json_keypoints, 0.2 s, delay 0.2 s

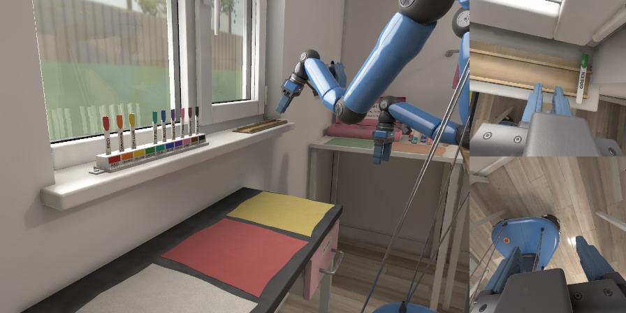R 332 -248 846, 1 5 -100, 6 -100 -5, 87. L 647 29 1047, 47 15 -87, 30 -95 0, 19. Base. Camera -218 1093 1163, 71 -66 -23, -68 -73 0
{"right": {"points": [331.5, -253.8, 965.5, 329.2, -194.6, 848.2, 335.7, -301.3, 843.0]}, "left": {"points": [590.4, 10.3, 1151.1, 652.8, 9.9, 1046.8, 641.1, 47.2, 1046.9]}, "base": [0.0, 0.0, 0.000]}

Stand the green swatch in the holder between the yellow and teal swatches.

{"right": {"points": [331.5, -253.8, 965.3, 329.1, -194.5, 848.0, 335.6, -301.2, 842.8]}, "left": {"points": [637.5, -29.9, 1144.5, 684.2, -35.9, 1032.4, 672.7, 1.5, 1032.4]}}
